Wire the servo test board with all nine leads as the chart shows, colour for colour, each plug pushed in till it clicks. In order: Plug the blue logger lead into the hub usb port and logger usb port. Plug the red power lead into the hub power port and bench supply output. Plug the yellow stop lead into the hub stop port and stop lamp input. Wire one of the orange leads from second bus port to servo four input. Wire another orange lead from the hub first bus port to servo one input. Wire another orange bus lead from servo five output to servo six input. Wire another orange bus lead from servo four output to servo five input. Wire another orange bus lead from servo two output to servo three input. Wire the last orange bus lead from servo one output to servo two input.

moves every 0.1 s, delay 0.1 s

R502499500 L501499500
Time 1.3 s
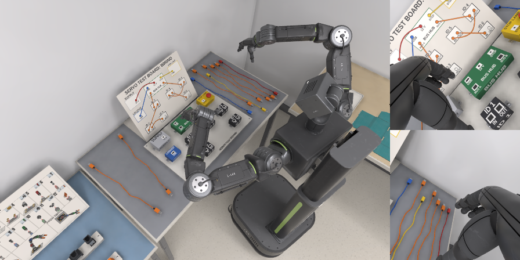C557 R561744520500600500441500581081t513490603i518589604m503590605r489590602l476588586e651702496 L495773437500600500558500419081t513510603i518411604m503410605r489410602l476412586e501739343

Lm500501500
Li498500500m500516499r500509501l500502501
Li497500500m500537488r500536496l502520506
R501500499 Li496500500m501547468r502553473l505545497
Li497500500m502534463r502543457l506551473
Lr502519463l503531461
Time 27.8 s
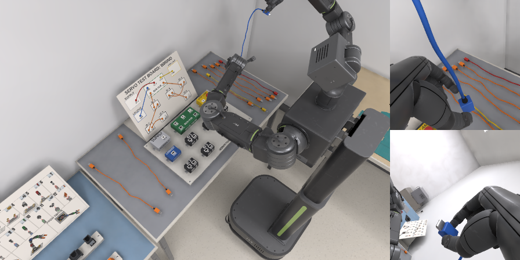C557 R571671502442574466458437435005t512527604i513551605m506538552r491536547l482535542e658698513 L551761510534593515545498411020t513483605i513438606m505463562r492466555l482467550e516726412

L504499498501499501500
L506500498
L506500498
hold
hold
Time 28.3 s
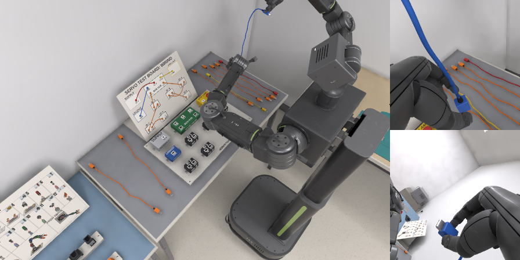C557 R571671502442574466458437435005t512527604i513551605m506538552r491536547l482535542e658698513 L553762510533593516546499411020t513483605i513438606m505463562r492466555l482467550e517726412

L501499498
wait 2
Lt500495500i500506500
hold
Lt500495500i500506500
Lt500495500i500506500
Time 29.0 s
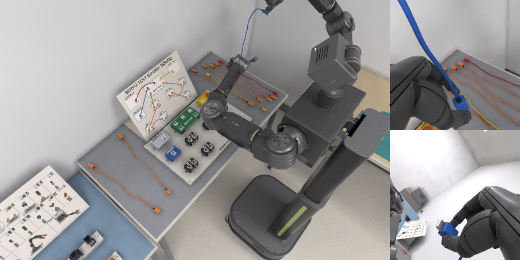C557 R571671502442574466458437435005t512527604i513551605m506538552r491536547l482535542e658698513 L553762509533593516546499411013t513479605i513443606m505463562r492466555l482467550e517726412

Lt499495500i500506500
Lt500496500i501507500
Lt500495500i501507500
Lt500495500i501507500
Lt500495499i500506498
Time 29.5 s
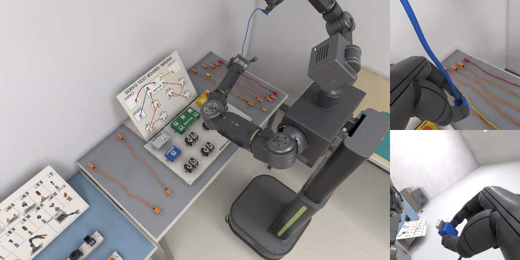C557 R571671502442574466458437435005t512527604i513551605m506538552r491536547l482535542e658698513 L553762509533593516546499411004t513474605i513451607m505463562r492466555l482467550e517726412

Lt501488495i502513494m500500498r500499498l500500498
Lt502481492i503519491m500500497r500500497l501500498
Lt503479492i504519491
Lm500500497r500500498l501500498
Li501519491r500500498
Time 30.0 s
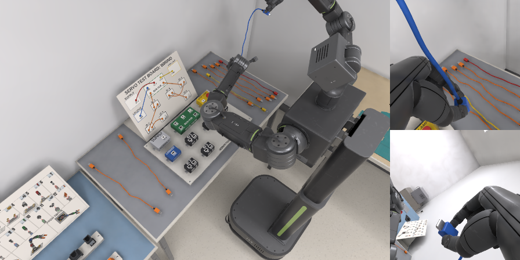C557 R571671502442574466458437435005t512527604i513551605m506538552r491536547l482535542e658698513 L553762509533593516546499411002t511472604i514453606m505463559r492466553l482467548e517726412

Lm500500497r500500498l500500498
hold
Lm500500497r500500498l500500498
hold
hold
Lm500499498r500499498l500499499
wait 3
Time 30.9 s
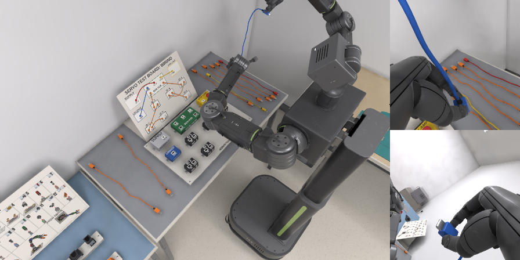C557 R571671502442574466458437435005t512527604i513551605m506538552r491536547l482535542e658698513 L553762509533593516546499411003t512472604i513453605m505462553r492466548l482466544e517726412

R501505497501501500500 L496494495501500501500t505479492r500499499l500499499
R502513496502501499500 L491487491502499502500
R504526494505502497500 L483475485504498503500e483488486
R505537492507502495500 L476464479506498504500e477484479
R506546491509502494500 L470456475508497505500e473481473
R507551491509502494500 L466452472509497506500t502480492r499499500
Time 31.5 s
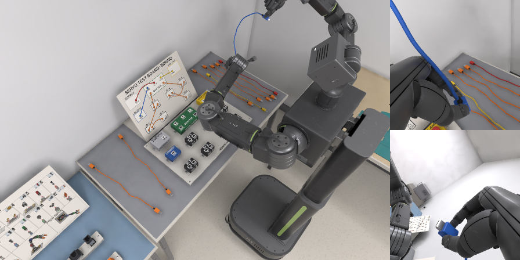C557 R572678501443577470456441433005t512527604i513551605m506538552r491536547l482535542e662700512 L549755506530593520547504412003t514472604i513453605m505462553r492465547l482465543e512723409

R508553491509502494500 L465450471509497506500
R508554491510502494500 L465449471509497506500
R506553489510503493500 L465448471509496506500
R502551487510503493500 L465449471509496507500
R493546482510502493500 L468447473510496508500e484479469
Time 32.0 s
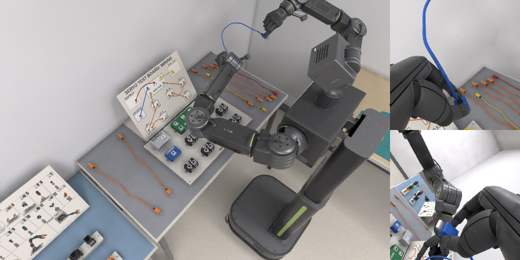C557 R574700498449584482449454428005t512527604i513551605m506538552r491536547l482535542e672704508 L534736496521592533550519415003t514472604i513453605m505462553r491464547l482465543e502716396

R484542478510502493500 L471445475511496508500e486479470
R475538473510502493500 L478441478513495509500e489477475
R469536470510503494500 L483439481515494510500
R466534469510503494500 L488436484517493512500
R465532468510503494500t503517494e460502514 L490435485517493512500
